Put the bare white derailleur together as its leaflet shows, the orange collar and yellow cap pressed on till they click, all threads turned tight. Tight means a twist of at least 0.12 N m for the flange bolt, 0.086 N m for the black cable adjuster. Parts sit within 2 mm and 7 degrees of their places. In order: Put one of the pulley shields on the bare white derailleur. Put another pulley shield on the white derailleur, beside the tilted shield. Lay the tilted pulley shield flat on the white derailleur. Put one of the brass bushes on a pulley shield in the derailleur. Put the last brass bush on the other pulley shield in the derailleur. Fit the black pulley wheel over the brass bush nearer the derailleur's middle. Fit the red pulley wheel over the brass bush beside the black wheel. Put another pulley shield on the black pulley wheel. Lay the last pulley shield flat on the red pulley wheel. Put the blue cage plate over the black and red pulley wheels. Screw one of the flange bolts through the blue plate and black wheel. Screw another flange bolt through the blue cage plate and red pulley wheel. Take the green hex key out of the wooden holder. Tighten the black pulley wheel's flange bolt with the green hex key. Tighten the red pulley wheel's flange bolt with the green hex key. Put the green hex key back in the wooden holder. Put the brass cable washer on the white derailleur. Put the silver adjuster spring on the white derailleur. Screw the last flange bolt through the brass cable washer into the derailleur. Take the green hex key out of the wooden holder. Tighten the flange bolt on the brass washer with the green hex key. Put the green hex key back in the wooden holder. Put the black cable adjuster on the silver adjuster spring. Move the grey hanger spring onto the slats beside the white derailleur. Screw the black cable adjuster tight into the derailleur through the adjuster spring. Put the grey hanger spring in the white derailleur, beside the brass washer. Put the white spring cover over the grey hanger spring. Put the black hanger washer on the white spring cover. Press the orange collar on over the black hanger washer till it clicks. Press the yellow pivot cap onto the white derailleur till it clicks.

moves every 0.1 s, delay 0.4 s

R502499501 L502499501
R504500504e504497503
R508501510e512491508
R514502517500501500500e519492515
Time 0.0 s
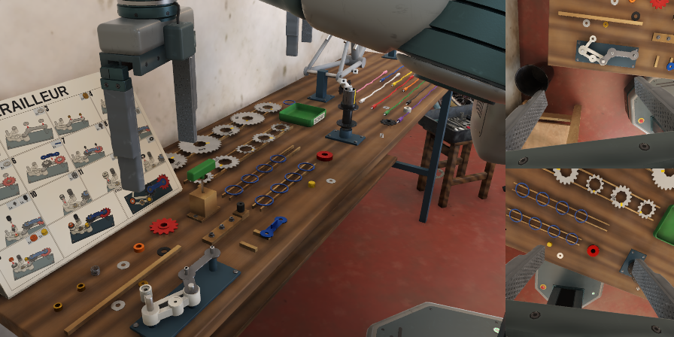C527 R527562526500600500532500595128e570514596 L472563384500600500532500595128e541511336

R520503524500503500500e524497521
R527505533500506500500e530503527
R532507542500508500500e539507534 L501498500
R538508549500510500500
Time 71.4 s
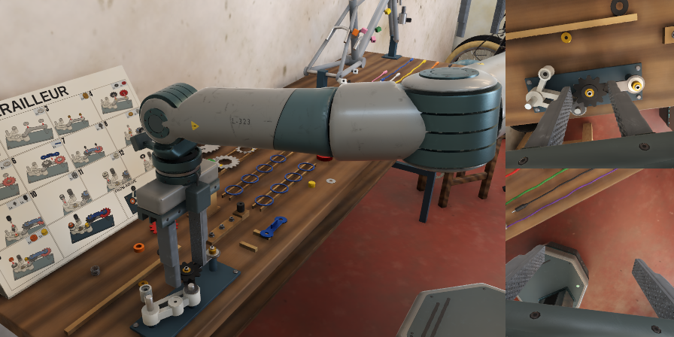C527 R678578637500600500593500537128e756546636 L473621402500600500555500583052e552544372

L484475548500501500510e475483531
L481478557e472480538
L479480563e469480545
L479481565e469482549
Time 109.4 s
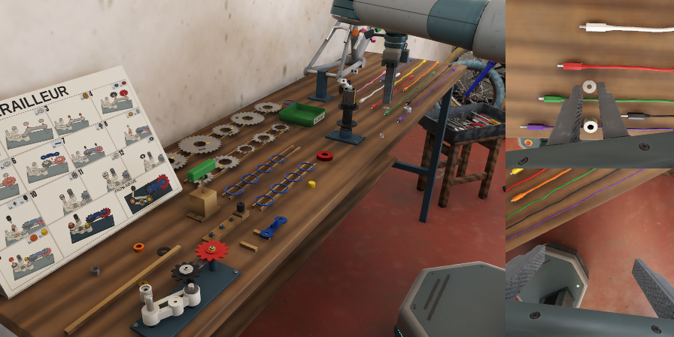C527 R688578665500600500593500537128e765546664 L609627618500600500541500591021e561540550

L501510499
L501510499
L500509499
L500506499
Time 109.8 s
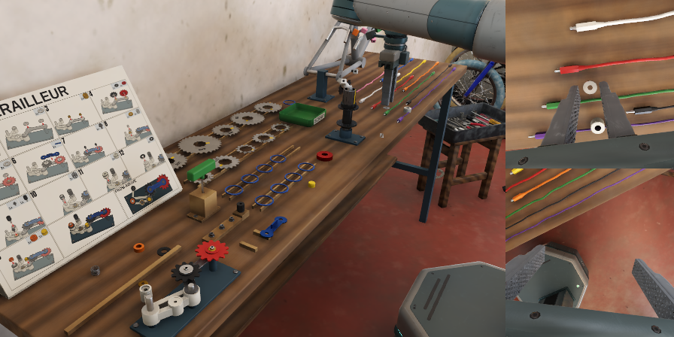C527 R689578665500600500593500537128e765546664 L609629618500600500555500583029e561540550

L500503499500500500490
hold
L500503498500500500500
hold
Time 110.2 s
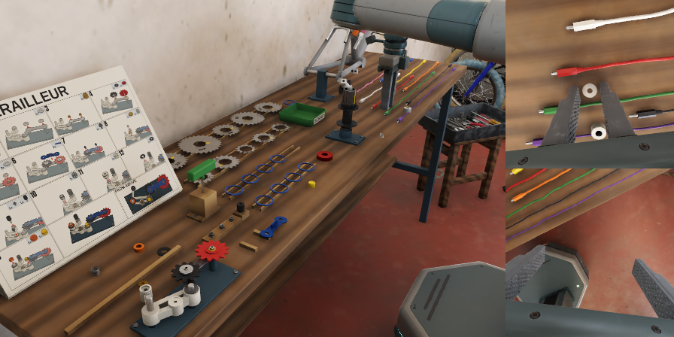C527 R689578665500600500593500537128e765546664 L609632618500600500556500583029e562543550

hold
hold
L499502498500500500503
hold
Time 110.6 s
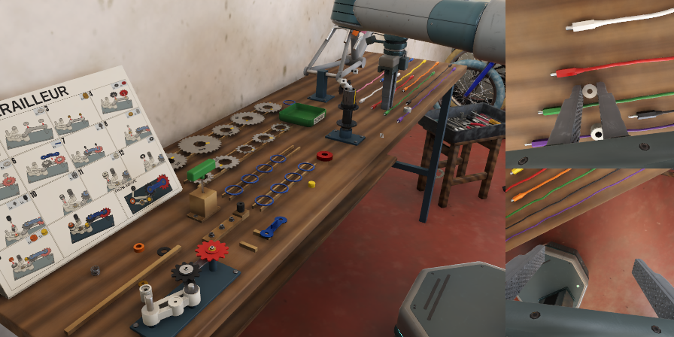C527 R689578665500600500593500537128e765546664 L609632618500600500556500583021e562543551

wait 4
L500502498500500500494
hold
L500502499
hold
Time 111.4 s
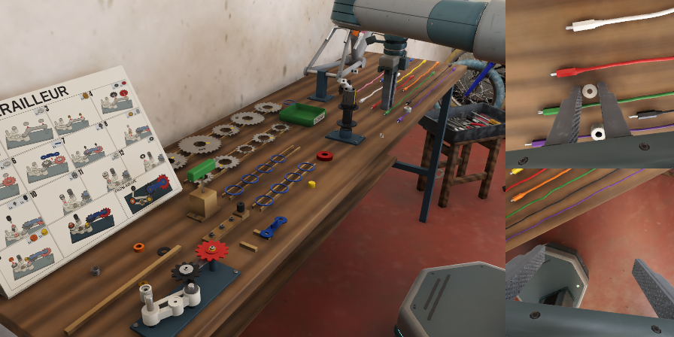C527 R689578665500600500593500537128e765546664 L609632618500600500556500583024e562543550

hold
hold
L500502498500500500503
hold
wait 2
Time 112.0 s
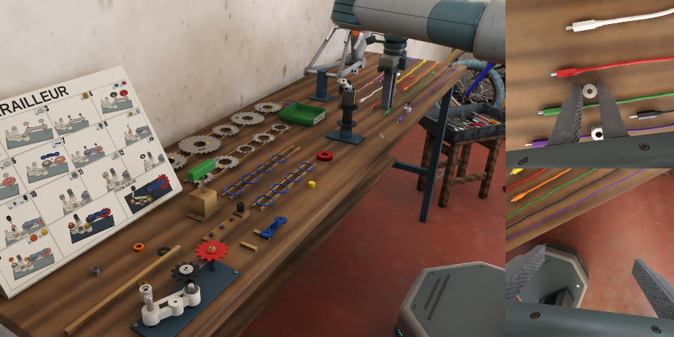C527 R689578665500600500593500537128e765546664 L609632618500600500556500583021e562543550

hold
hold
L500502498500495500500
L500502498500491500494
L500502499500491500500
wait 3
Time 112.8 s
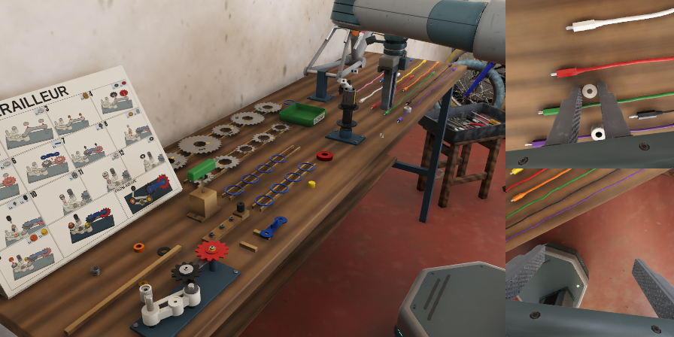C527 R689578665500600500593500537128e765546664 L609632618500600500555500583024e562543550

hold
L500502498500500500503
hold
hold
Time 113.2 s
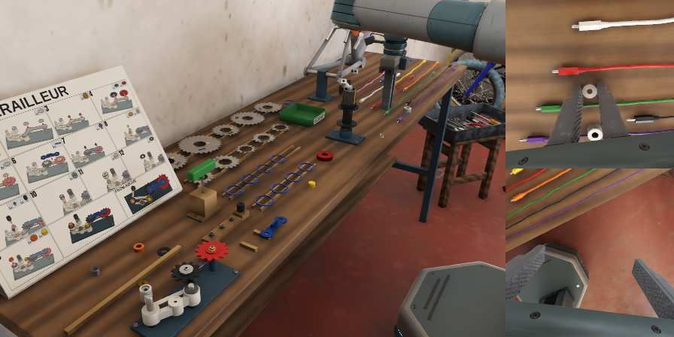C527 R689578665500600500593500537128e765546664 L609632618500600500549500587021e562543550

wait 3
L500502498500500500497
hold
hold
L500501499
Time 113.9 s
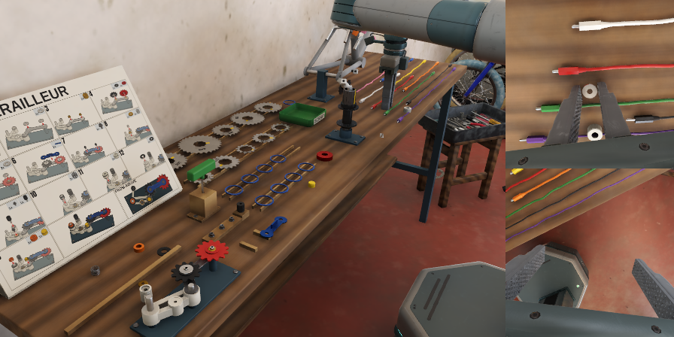C527 R689578665500600500593500537128e765546664 L609632618500600500549500587024e562543550

L500499499
L500498499
L500495499
L500491498
L500487498
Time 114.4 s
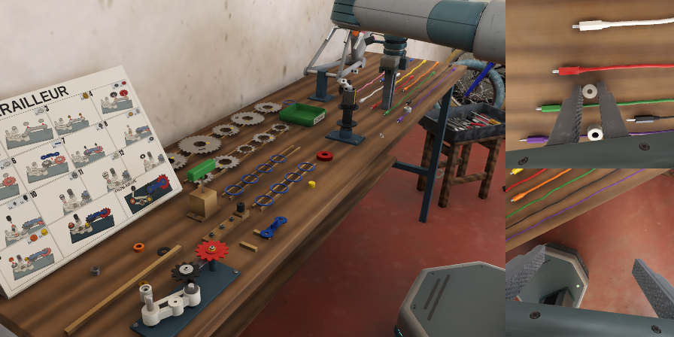C527 R689578665500600500593500537128e765546664 L609632618500600500549500587021e561543550

L500484499
L501486499
L501490499
hold
hold
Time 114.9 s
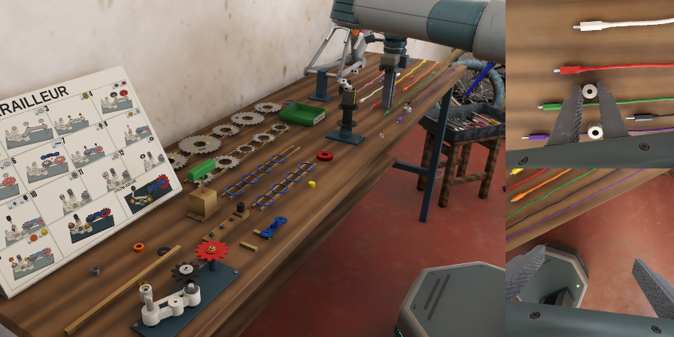C527 R688578665500600500593500537128e765546664 L608630618500600500549500587021e561542550

hold
L496495489e495492494
L492491478e487488485
L485489462
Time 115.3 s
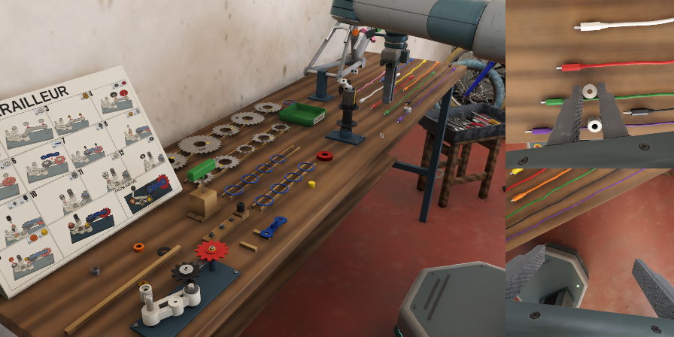C527 R689578665500600500593500537128e765546664 L609627618500600500549500587021e561540550

L480489450
L476491440
L474491435
L474492433499501500500
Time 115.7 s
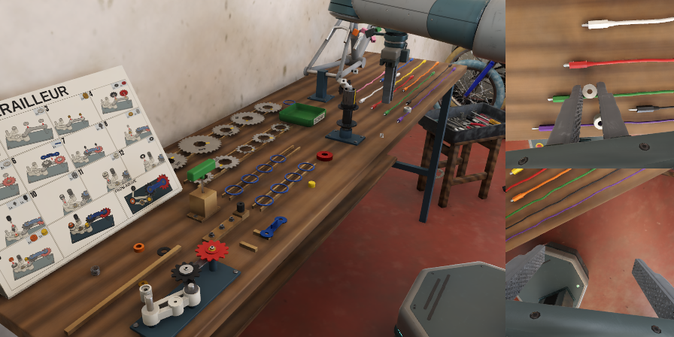C527 R689578665500600500593500537128e765547664 L607625614500600500549500587021e560538548

L474492432e469490443
L474492431499501500500e472489440
L473491431
L473491431499501500500
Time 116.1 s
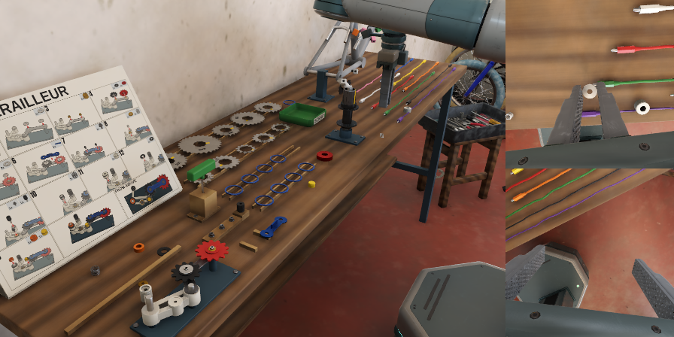C527 R688578665500600500593500537128e765546664 L600622595500600501549499587021e549534533

L473492431
L472492432499501500500
L470492433e487494421
L468492434499501500500
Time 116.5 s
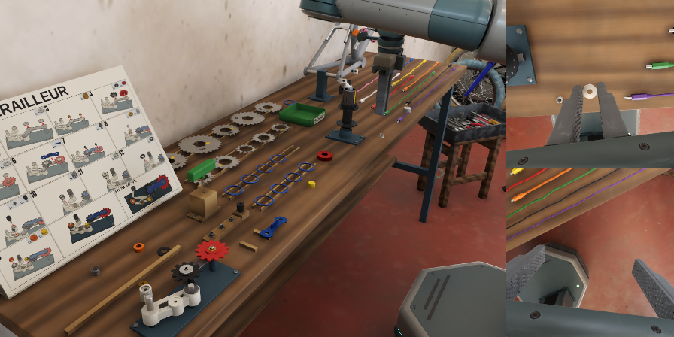C527 R689578665500600500593500537128e765547664 L590619570500600501550499587021e537530507

L465492436
L461492438
L458492440
L457492441499501500500e514502414
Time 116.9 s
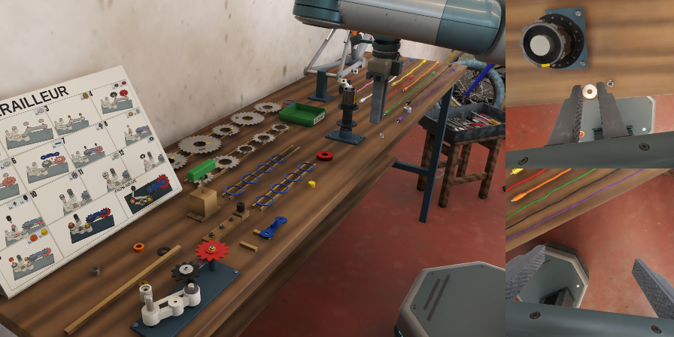C527 R688578665500600500593500537128e765547664 L582617551500600501550499586021e533529488

L456492441
L456493442
L456494442
L456496442
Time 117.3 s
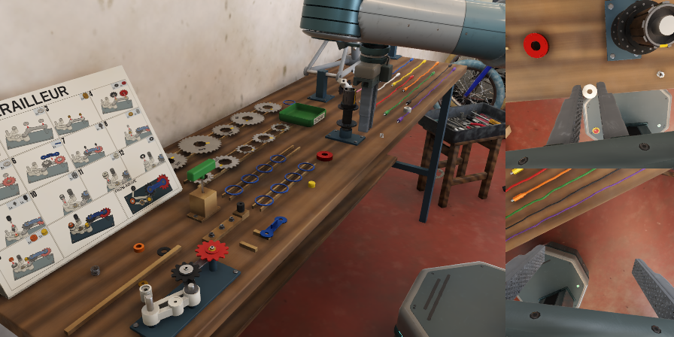C527 R688578665500600500593500537128e765547664 L570615531500600500551500586021e534529459

L455497442499501501500
L455498442
L455498442
L455499441
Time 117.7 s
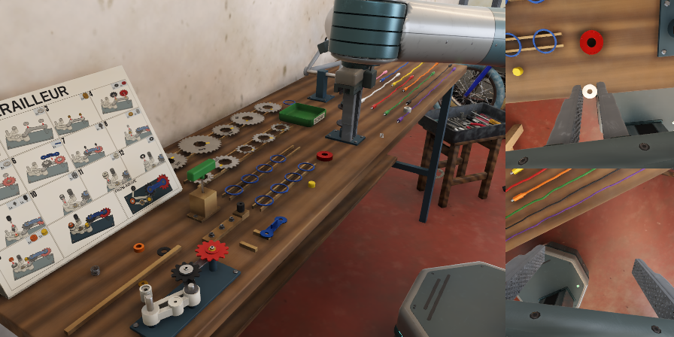C527 R688578665500600500593500537128e766547664 L556613512500600500552499585021e542532431

L455499442500501501500
L455499442
L455499442
L455499442
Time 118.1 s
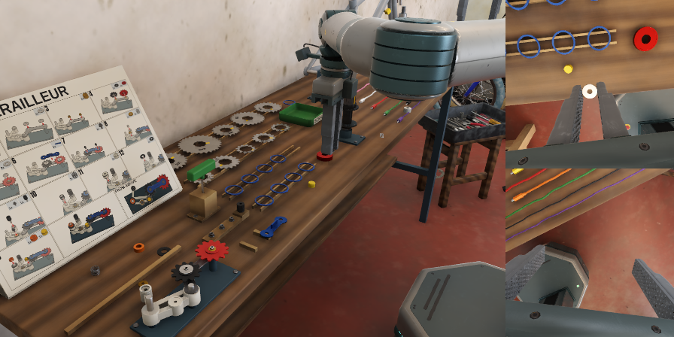C527 R688578665500600500593500537128e765547664 L541612493500600500553500585021e554538411

L455499442
L455499442499501501500
L455499442
L455499442
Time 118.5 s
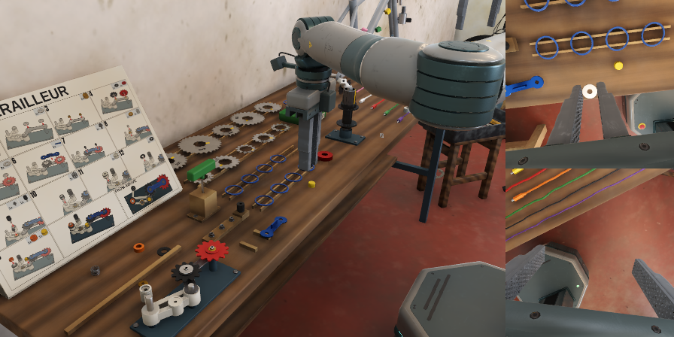C527 R688578665500600500593500537128e765547664 L527612474500600501554499584021e564543398

L455499443
L455499443499501501500
L455499443
L455498443
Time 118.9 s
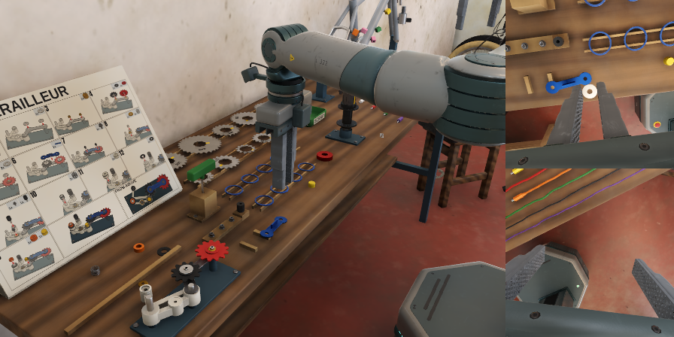C527 R688578665500600500593500537128e765547664 L511612452501600501555499584021e572546392

L455499444
Re499500501 L459501448e486493512
L464504455e485493515
L474507468e487495513
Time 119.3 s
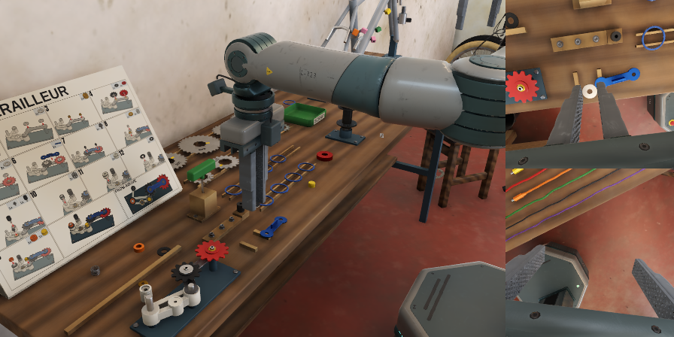C527 R688578665500600500593500537128e765547664 L497612433501600501555499583021e571546392

L483511481e491498510
L492510492499501501500
L496507497
L499504499
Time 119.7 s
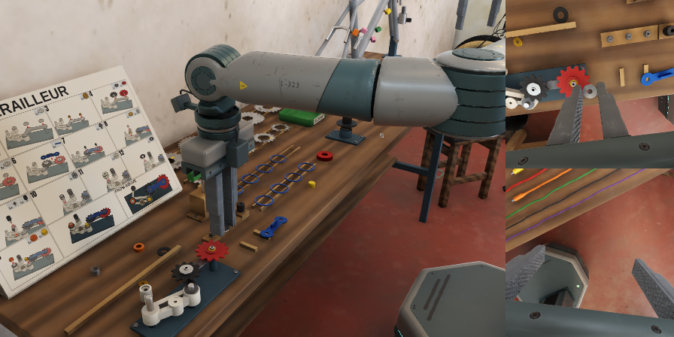C527 R688578665500600500593500537128e765547664 L485614417501600501555498583021e567544396

L500501500499500501500
hold
hold
hold
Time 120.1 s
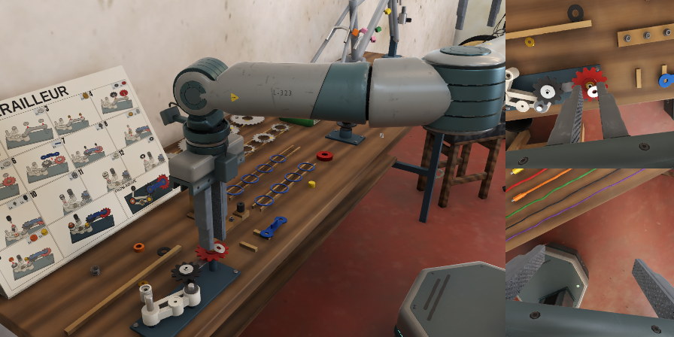C527 R688578665500600500593500537128e765547665 L483617415501600501556499583021e566544397

hold
hold
L501499501
hold
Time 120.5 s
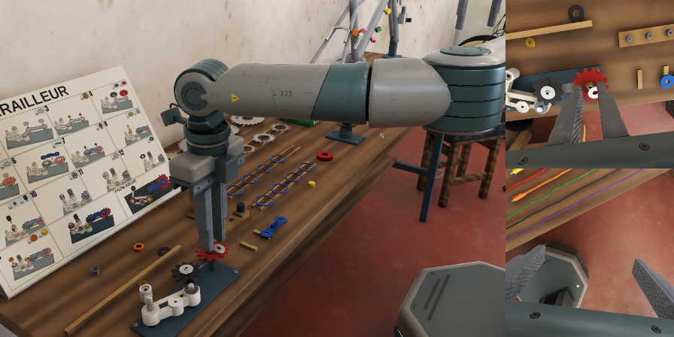C527 R688578665500600500593500537128e765547665 L483617415500600500556500583021e566544397

L502499501
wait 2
L501498500
hold
L501498500502497502507
L501498501504491506500
L502498500506485509500
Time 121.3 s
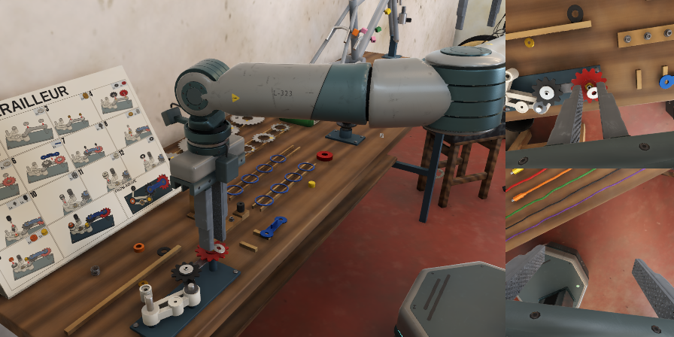C527 R688578665500600500593500537128e765547665 L483617415500600500556500583021e566544397

L503498500507482512500
L503498500506480513500
L502498500506480514500
L502497501505480514500e528514481
L502498500505481514500
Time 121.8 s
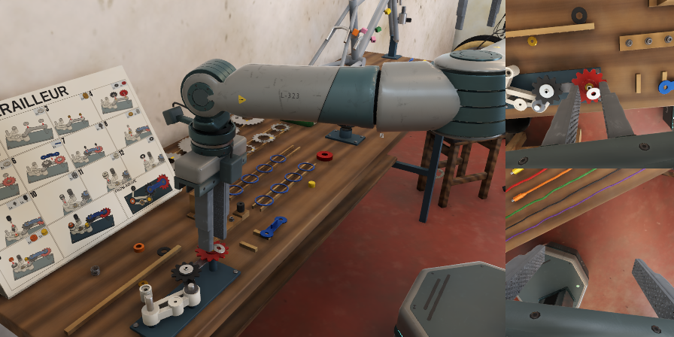C527 R688578665500600500593500537128e765547665 L483617415495600503549500587028e569545394

L502498501504484511500
L502498501502490507500
hold
L501499500
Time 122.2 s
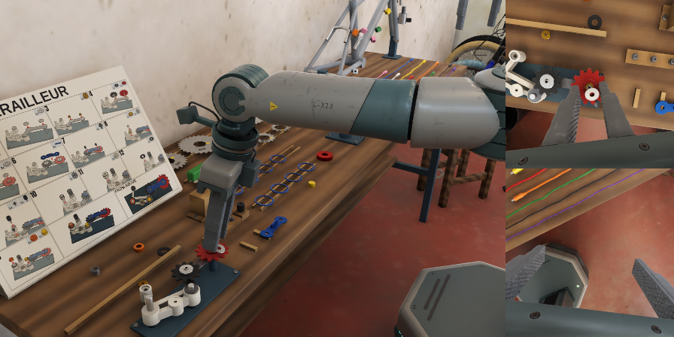C527 R688578665500600500593500537128e765547665 L483616415477597505525501597028e581550385

hold
hold
hold
hold
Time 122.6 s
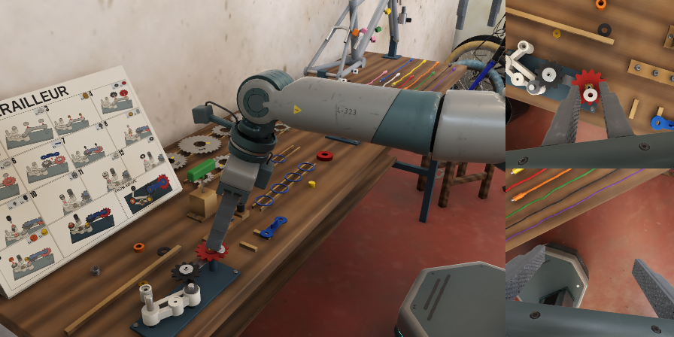C527 R688578665500600500593500537128e765547665 L484616416468595504514500599028e585552383

L501502499
L501505499
L500507499
L500506500
L500504500
L500503500
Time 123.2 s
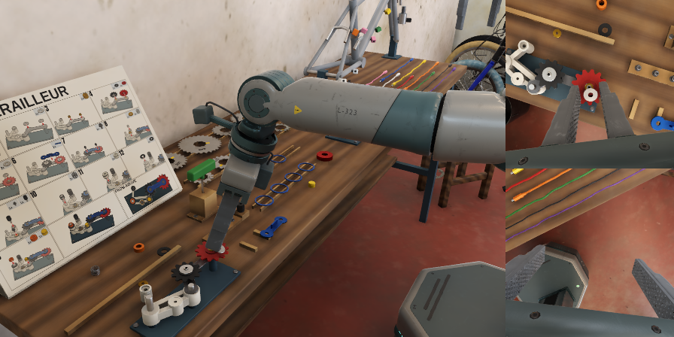C527 R688578665500600500593500537128e765547665 L484617415468595504514500599028e585552383

hold
hold
hold
L501499500501500500491
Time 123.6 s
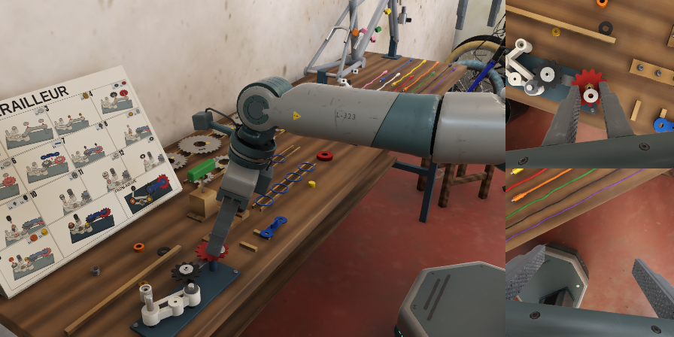C527 R688578665500600500593500537128e765547665 L483619415468595504514500599028e585552383

hold
hold
hold
hold
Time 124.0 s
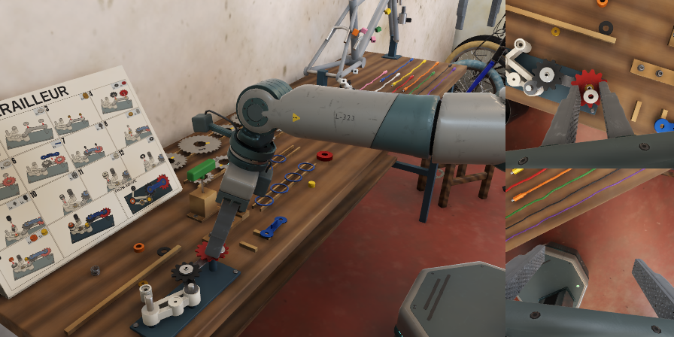C527 R688578665500600500593500537128e765547665 L483619415468595504514500599028e584552383

hold
L501497500
L501496500
L500494500499500496500
L499493500498500491500
L496494500497500485500
L494496501497500481500
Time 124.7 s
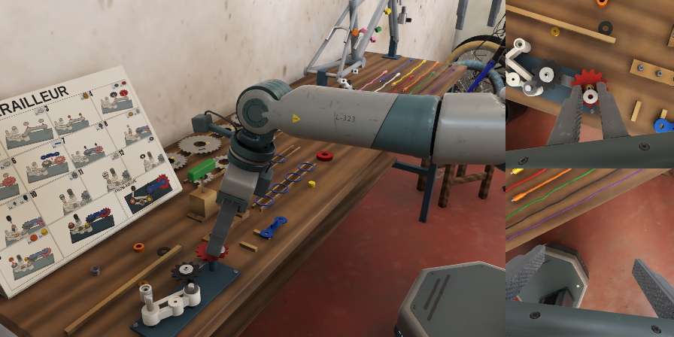C527 R688578665500600500593500537128e765547665 L483619415468595505514499599021e585552383

L494498501496500480500
L495499502496500481500
L497499501497500486500
hold
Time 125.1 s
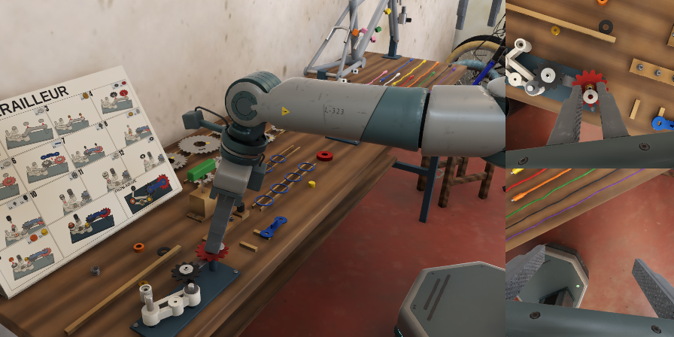C527 R688578665500600500593500537128e765547665 L483618415476597504514500599021e580550386

hold
hold
hold
hold
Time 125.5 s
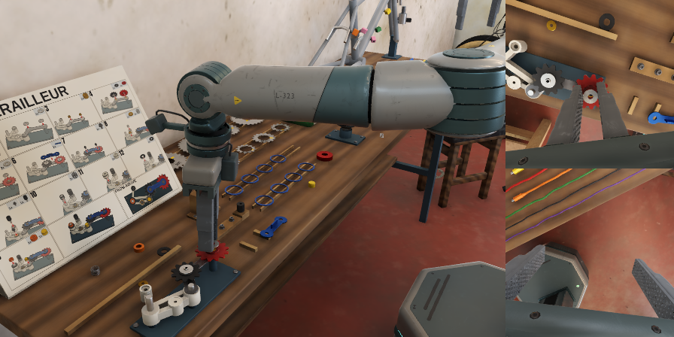C527 R688578665500600500593500537128e765547665 L480618416499600500514500599021e564544399

L501501501
L501503500
L501505500
L501505500
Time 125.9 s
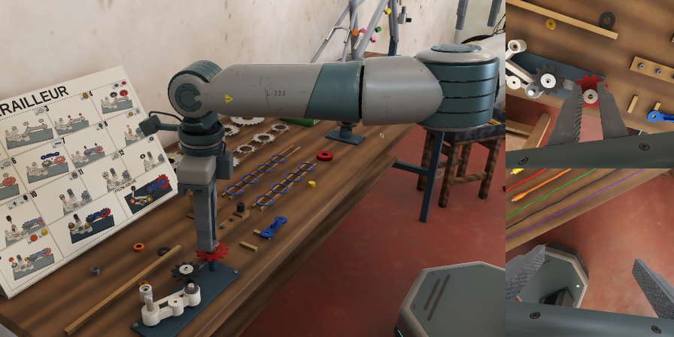C527 R688578665500600500593500537128e765547665 L481618415500600500514500599021e564544399

L501504500
hold
hold
hold
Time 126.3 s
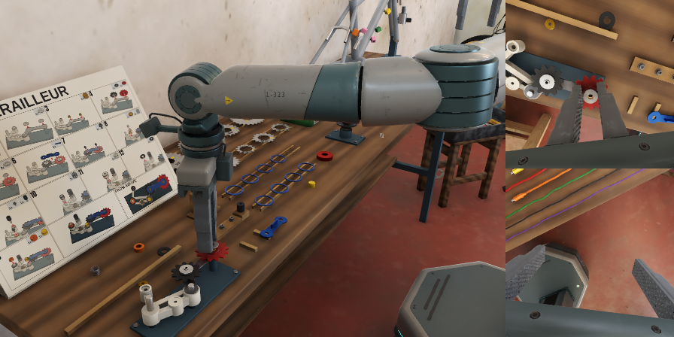C527 R688578665500600500593500537128e765547665 L481619416500600500514500599021e564544399

L501499500500500500506
hold
L501499500
hold
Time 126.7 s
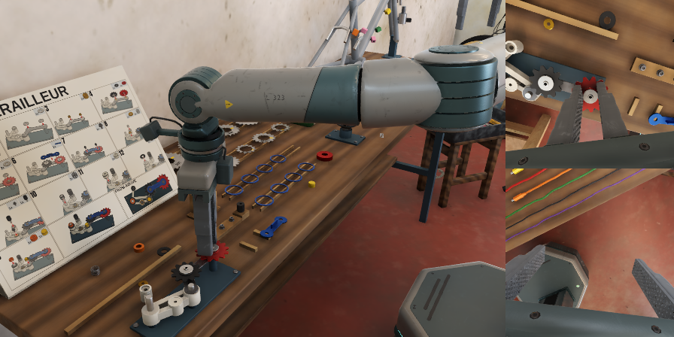C527 R688578665500600500593500537128e765547665 L480620416500600500514500599021e564544399

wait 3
L501496500
L502492500
L505484504500502501500
L510479509500505501500
L521480520500508500500
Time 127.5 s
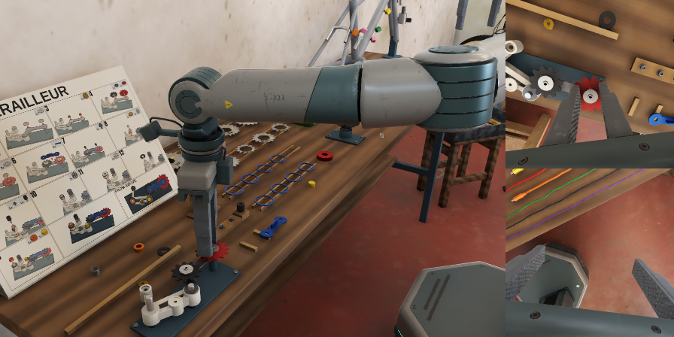C527 R688578665500600500593500537128e765547665 L481620416500600500514500599027e564544399

L532486532500511500503
L542497542500513499500
L547505547500514500500
L550513549501514499500
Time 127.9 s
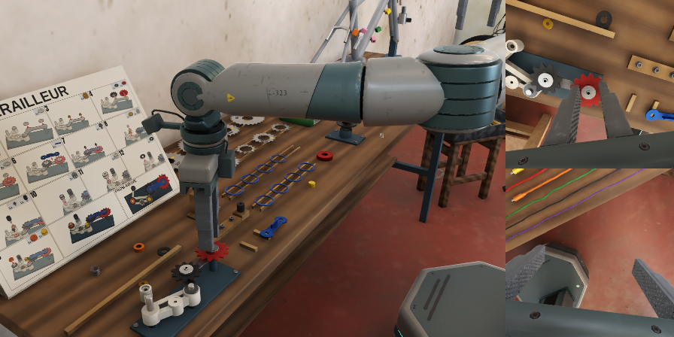C527 R688578665500600500593500537128e765547665 L482616417500600500516500599027e565544398

L549518548501514499500
L544522543501513499500
L537524536501512499500
L525524524501509499500
